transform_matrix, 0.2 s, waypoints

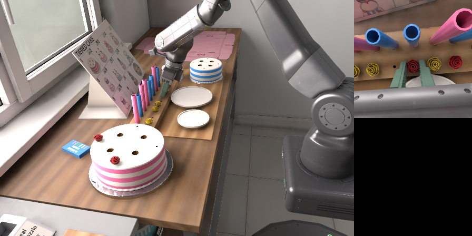R 620 -301 49, 34 1 -94, 1 -100 0, 23. Base. Camera 282 734 612, 23 -81 -53, -97 -24 -6
matrix: 0.939 0.010 0.343 0.620 0.008 -1.000 0.007 -0.301 0.343 -0.003 -0.939 0.049; gripper: 0.023
base: 0.000 0.000 0.000

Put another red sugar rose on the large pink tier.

matrix: 0.939 0.010 0.343 0.620 0.008 -1.000 0.007 -0.301 0.343 -0.004 -0.939 0.071; gripper: 0.020
